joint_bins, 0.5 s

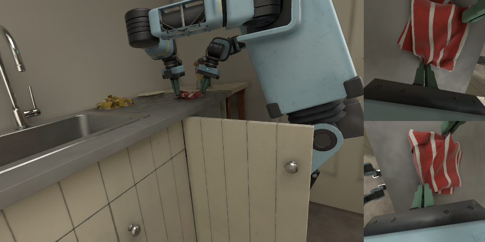R joints 101 34 -96 132 56 -78 12, 384 -60 944, 33 21 -92, 94 -4 33, 3. L joints 107 25 -95 97 91 -79 -26, 471 58 956, -2 -11 -99, -99 15 1, 5. Torso joints 466. Base. Camera -75 843 1064, 55 -80 -26, -84 -53 -12

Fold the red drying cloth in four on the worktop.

128 128 128 128 128 128 128 2 128 124 130 120 130 128 118 15 128 128 128 128
